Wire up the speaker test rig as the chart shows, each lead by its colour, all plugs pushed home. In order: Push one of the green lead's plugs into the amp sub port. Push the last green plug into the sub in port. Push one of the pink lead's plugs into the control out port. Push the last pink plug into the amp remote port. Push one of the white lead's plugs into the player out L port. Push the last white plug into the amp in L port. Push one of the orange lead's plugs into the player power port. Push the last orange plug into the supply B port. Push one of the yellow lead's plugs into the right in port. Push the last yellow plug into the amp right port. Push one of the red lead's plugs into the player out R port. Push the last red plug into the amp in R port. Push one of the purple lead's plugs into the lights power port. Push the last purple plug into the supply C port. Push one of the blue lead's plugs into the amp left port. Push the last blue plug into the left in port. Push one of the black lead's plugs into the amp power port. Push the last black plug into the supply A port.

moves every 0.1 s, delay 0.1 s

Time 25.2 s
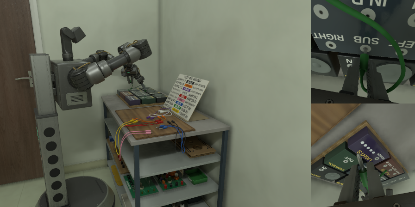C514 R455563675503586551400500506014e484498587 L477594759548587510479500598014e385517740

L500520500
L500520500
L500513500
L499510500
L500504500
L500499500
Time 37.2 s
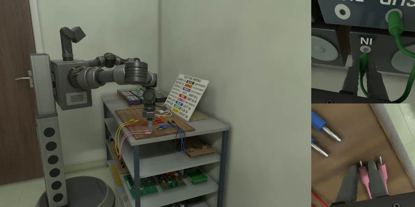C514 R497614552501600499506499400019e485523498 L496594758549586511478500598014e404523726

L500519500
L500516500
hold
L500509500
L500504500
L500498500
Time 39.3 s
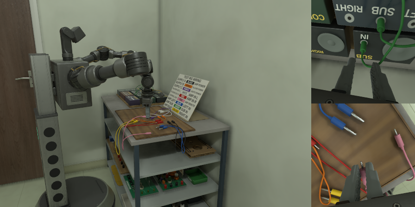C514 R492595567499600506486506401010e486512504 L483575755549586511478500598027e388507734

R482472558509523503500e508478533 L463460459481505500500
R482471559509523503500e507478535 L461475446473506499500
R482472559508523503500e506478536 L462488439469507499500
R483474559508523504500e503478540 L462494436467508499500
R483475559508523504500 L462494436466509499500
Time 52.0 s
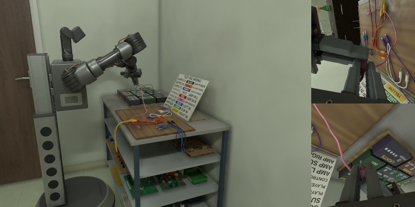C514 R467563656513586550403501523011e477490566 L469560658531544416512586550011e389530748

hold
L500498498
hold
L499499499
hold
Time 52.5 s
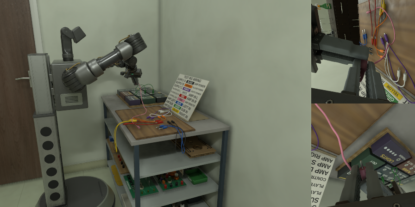C514 R467563657512585551402501522011e477491565 L469560659532544416511586549011e388530748

hold
hold
hold
hold
R500500500
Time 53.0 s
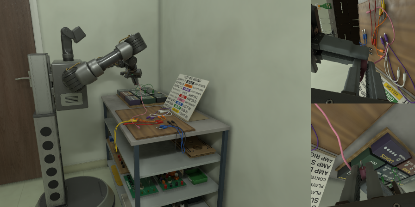C514 R467563658512586550402501522011e477491565 L469560660532544416511586549011e388530748

hold
hold
hold
hold
hold
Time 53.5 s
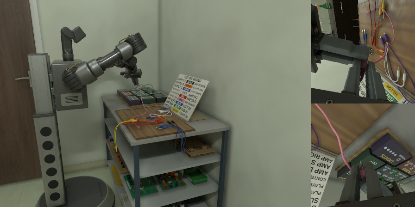C514 R467563658512586550402501522011e477491565 L469561660532544416511586549011e388530748

hold
hold
R500500500500500500517
hold
hold
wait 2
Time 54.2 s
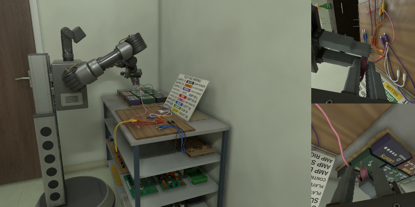C514 R467564658512586550402501522028e477491565 L469561660532544416511587549011e388530748

hold
R499494496 L501496505
R497482488 L504490517
R496482474498497500500 L505487521
R498501458494492500500 L502492512
R503520446491489500497e508505462 L501497502
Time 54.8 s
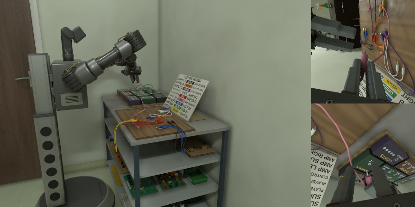C514 R466558650511586549402502519028e477488560 L470557666532543416511587549011e386529749

R506530441489488500500e508509462 L502500499
R506531441489487500500e506510465
R504531443488487499500
R504530442488487499500
R504530442489487500500
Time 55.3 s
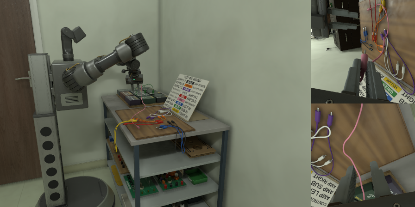C514 R470573621504594533400505496025e481492541 L470557666532544416511587549011e386528749

R505530442489487500497
R505531441488487499500e501512472
R505530442488487499500e499511474
R505529443489487499500e499513474
R506529443489488499500e499515474
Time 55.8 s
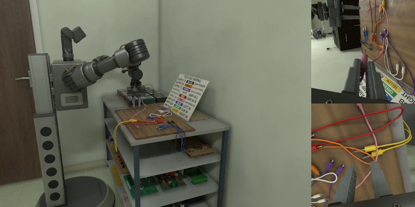C514 R474589590499599515404504471025e483500524 L470557666532544416511587549011e386528749

R506529442488488499500e499516476
R505524452490490500500e499515481
R503512475495494500500e499506490
hold
hold
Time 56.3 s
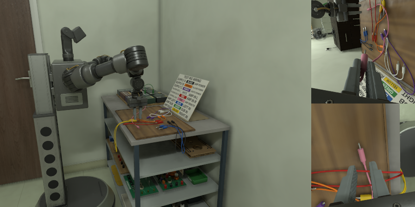C514 R477600568499600501410499456022e483507513 L470557666532544416511587549011e386528749

hold
R500500500
hold
L500500500
hold
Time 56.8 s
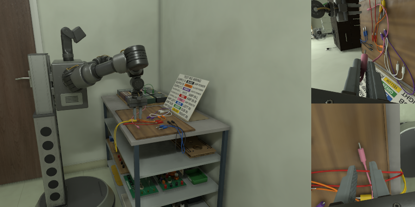C514 R477600569499600500410500456022e483506513 L470557666532544416511587549011e386528749

hold
hold
L500500500
hold
hold
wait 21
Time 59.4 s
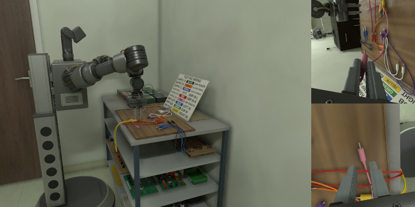C514 R477600569499600500410500456022e483506513 L470557666532544416511587549011e386528749

hold
hold
hold
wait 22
R503512494
R506523488500499499500
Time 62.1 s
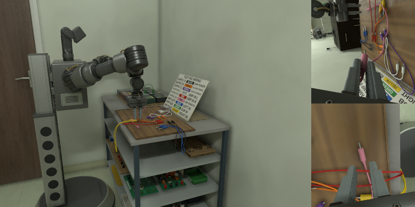C514 R477601569499600500410500456022e483506513 L470557666532544416511587549011e386528749

R506527488
R504523493
R501519497
R499514499
R500508500
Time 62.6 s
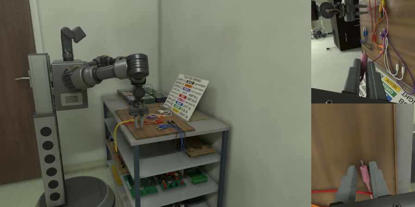C514 R479613564500600500411500455022e485516510 L470557666532544416511587549011e386528749

hold
hold
R500499500499500500478
hold
hold
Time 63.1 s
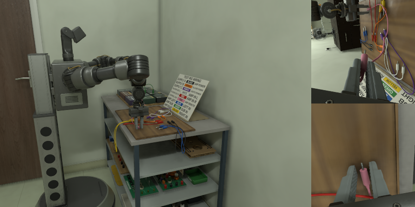C514 R479614564500600500411500455020e485517511 L470557666532544416511587549011e386528749

hold
hold
hold
R488482496498500505500
R475465492496500511500
R466458490495500515500e489470495 L499500501501500499500
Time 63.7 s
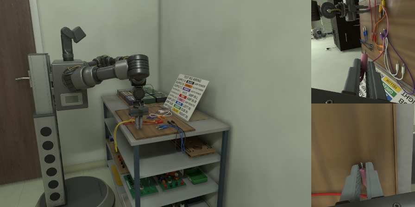C514 R478612564498600498411497455011e485515511 L470557666532544416511587549011e386528749

R462460490495500516500 L500501506505500498500
R463460496496501515500 L506506523521500494500
R467460507497504512500 L512510542538500491500
R480465529501508506500 L514510553547500489500e506440482
R494471550506511499500 L514510557549499488500e506445479
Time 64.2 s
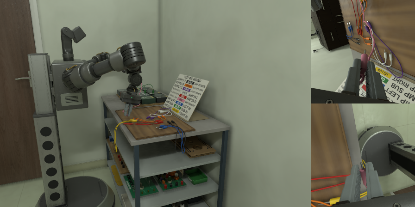C514 R460590561475596491413473459011e480502509 L473560676536563431517569571011e387518747

R504475563509513495500 L516509564547495489500e505455480
R508477566510514493500 L516509567541489492500e507469483
R509478566510515493500 L515516563527481496500e508488490
R509479566510515493500 L512526553512475499500e510505496
R509482567511515493500 L507540533503477500500e512517500
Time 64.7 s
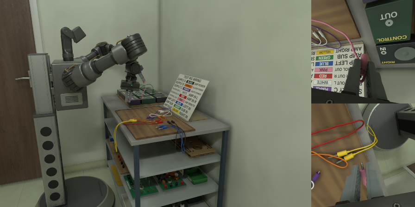C514 R460577591482598510404485477011e480493524 L479565707549587494508503600011e390500739

R508486569511514493500 L503550515501483500500e515523501
R507490569512514494500 L500554503500489500500e515528502
R507493570513514495500 L499549500500493500500e512526502
R507495570513514495500 L499531500e507516501
R508493570513514495500
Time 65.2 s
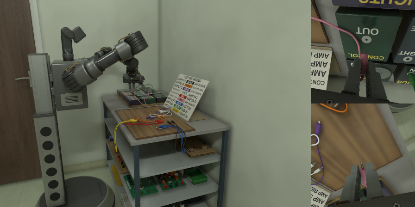C514 R463571626497595531400497500011e480490546 L481589716548587510480500598011e397511739

R510485567514514495500e493499542
R511478559513513496500e490495534
R508483536509509498500
R504493514
hold
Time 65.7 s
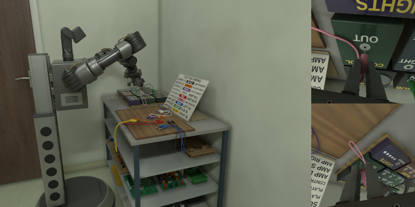C514 R467564657511587548402500522011e476489565 L481592716548587510479500598011e398513740

hold
hold
hold
hold
hold
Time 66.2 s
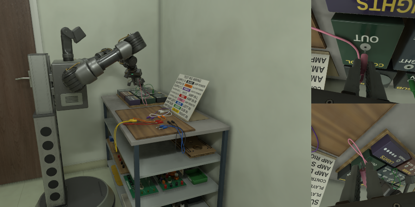C514 R467564657511586549403500522011e477490565 L481592716548587510480500598011e398513740

hold
hold
hold
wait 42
L500502499500499500500
L500504499
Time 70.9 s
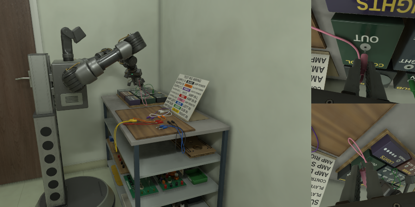C514 R467564657511586549403500522011e477490565 L481592716548587510479500598011e398513740

L501506499
L501506499
L500504500
hold
R500500500 L499502500500500500500
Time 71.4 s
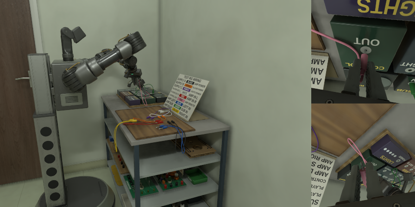C514 R467564657512586549403500522011e477490565 L481594716549587511479500598011e399514739

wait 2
L500501499
L500502499
L500509499
L499516499
L500516499
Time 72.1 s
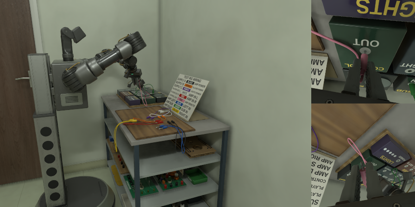C514 R467564657512586549403500522011e477489565 L481595716549586512478499598011e399515740

L500514499
L500510499
L499509499
L499503499
L499498499
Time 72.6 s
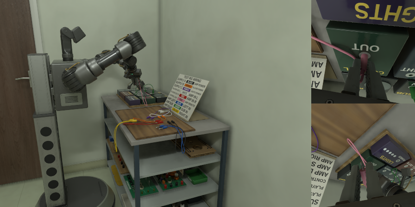C514 R467564657512586549403500522011e477490565 L481597716550586512478499598011e399517740

L500497499
hold
hold
hold
L499497499500500500510
L499497499500500500509
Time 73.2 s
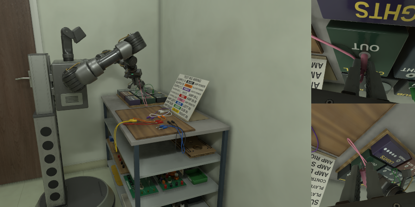C514 R467564657511586549403500522011e476489565 L481597716548587511478499598011e399516740

hold
hold
L499496498
L491484497
L481470495e484479504
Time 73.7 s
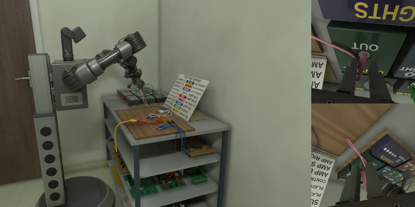C514 R467564657511586549403500522011e477489565 L480596716548587511478499598019e399516740

L475460494e479472504
L473457495500500500506e478472503
L475449495499500500500e475470502
L476444493497501501508e472469501
L478448483488504501500e468480506
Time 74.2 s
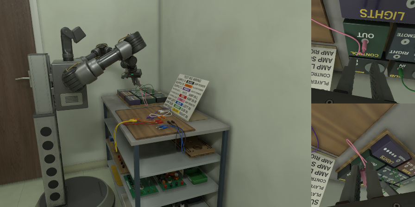C514 R467564657511586549403500522011e477489565 L468573713549586510479500598028e388503741

L481458471477508502500
L487473461466512502500
L491483455460515502500
L493488452456516502500
L494489451456517501500
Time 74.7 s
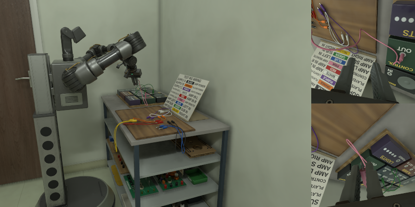C514 R467564657512586549403500522011e477490565 L461556694545579458496549587028e373505748

L497493450461515501500e503543510
L501500450468512501500e513538504
L507510451480507501500
L511516457491503500500
L508512472
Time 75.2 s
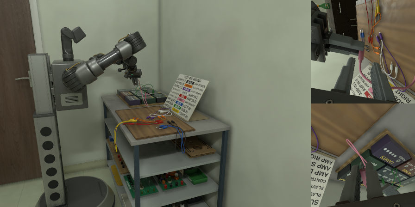C514 R467564657512586549403500522011e476490565 L463557669532545417510586550028e377524752

hold
hold
hold
hold
hold
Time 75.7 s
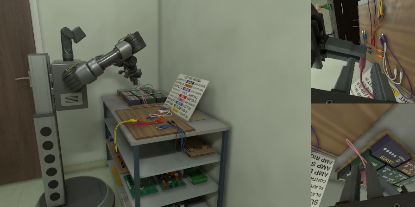C514 R467564657511586549403500522011e476490565 L464559664532543416511587549028e382527750

L501501499
hold
hold
hold
hold
R500499500501500499500 L506502493
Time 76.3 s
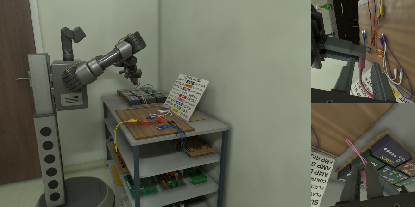C514 R467564657511586549403500522011e476490565 L465559664532543416511587549028e382527750

R500499501 L510504488
L510505488
R501500500 L507503493
hold
hold
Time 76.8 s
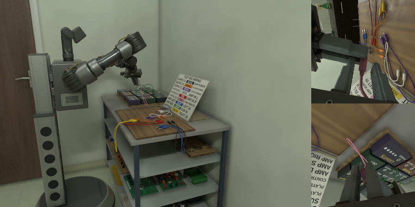C514 R467563657512586550403501522011e476490565 L469561660532544416511587549028e387528748

L499499500500500500491
hold
hold
hold
L500500500500500500481
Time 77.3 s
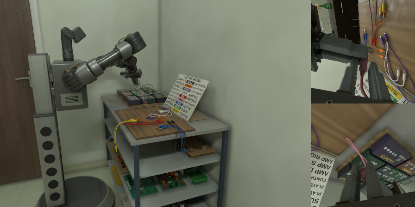C514 R467563657512586550403501522011e476490565 L469561660532544416511587549019e387528748

hold
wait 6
L499499500
hold
hold
hold
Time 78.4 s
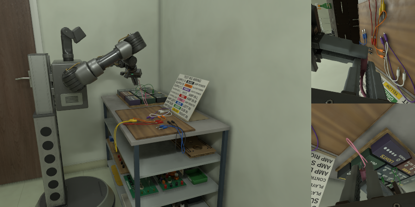C514 R467563657512586550403501522011e476490565 L468561660532544416511586549011e387528748

R500500500500500500517
hold
hold
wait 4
R500500499
R499493495500499500500 L502497507
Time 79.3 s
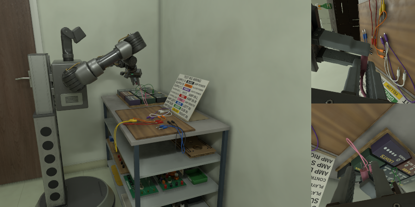C514 R467563657512586550403501522028e476490565 L468560660532543416511587549011e387528748

R498481488500498500500 L504491519501500499500
R505485486496488496500 L505492536511502496500e491477501
R518507491490471489497 L503499554526504490500e488458498
R529527497486459485500 L502506567537506487500e488449494
R534536500484455484500 L502510573542507486500e489451491
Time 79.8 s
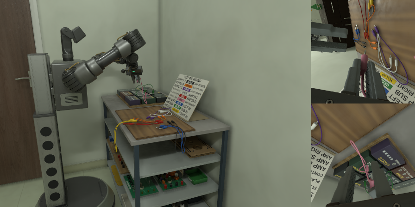C514 R470560653509588547400509502028e476487561 L469558674533555423518576562011e384519749

R535536499485453484496 L502510575544506486500e489457490
R533534499486453485500 L501509574542503487500e489468492
R533534498487452487500 L501506574535497490500e486479497
R533535499487451490500 L502506574525488494500e486490501
R534535500487451492500 L502513569515478497500e488501505
